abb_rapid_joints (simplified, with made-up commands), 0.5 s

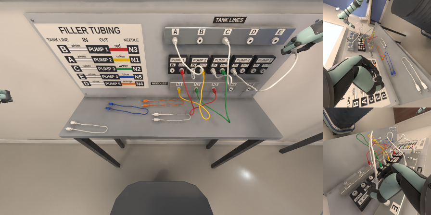R joints 72 78 -20 71 138 -126 -44, 536 -459 1203, 48 -32 -82, 5 94 -34, 4, tips 20 27 90, 15 48 91, 5 37 52. L joints 1 74 53 112 151 -119 -20, 345 442 1149, 45 12 -88, -25 97 0, 0, tips 15 -30 90, 16 -48 92, 6 -37 63. Torso joints 248. Base. Head 0 43. Camera 137 0 1370, 64 0 -76, 0 -100 0
T_ROB_R: MoveAbsJ [72.3,77.9,-19.7,70.8,138.4,-126.3,-43.7], v10, fine, tool0;
T_ROB_R: g_MoveTo 3.7;
T_ROB_R: Set_thumb [19.5,26.6,90.4];
T_ROB_R: Set_index [15.3,48.4,91.4];
T_ROB_R: Set_middle [5.5,37.5,52.4];
T_ROB_L: MoveAbsJ [0.5,73.8,52.6,112.5,151.2,-119.0,-20.3], v10, fine, tool0;
T_ROB_L: g_MoveTo 0.0;
T_ROB_L: Set_thumb [14.7,-30.1,90.5];
T_ROB_L: Set_index [15.6,-48.3,92.1];
T_ROB_L: Set_middle [5.5,-36.6,62.9];
Set_torso [248.0];
Set_base [0.0,0.0,0.0];
Set_head [0.0,42.9];

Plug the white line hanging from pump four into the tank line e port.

T_ROB_R: MoveAbsJ [80.5,69.8,-21.7,57.5,132.6,-129.3,-51.3], v150, fine, tool0;
T_ROB_R: g_MoveTo 0.0;
T_ROB_R: Set_thumb [19.1,39.1,84.1];
T_ROB_R: Set_index [17.2,38.4,85.5];
T_ROB_L: MoveAbsJ [0.4,73.7,52.8,112.6,151.4,-119.1,-20.2], v10, fine, tool0;
T_ROB_L: Set_thumb [14.6,-30.7,90.9];
T_ROB_L: Set_index [15.6,-48.4,92.1];
T_ROB_L: Set_middle [5.5,-35.9,62.4];
Set_base [0.0,0.2,0.0];
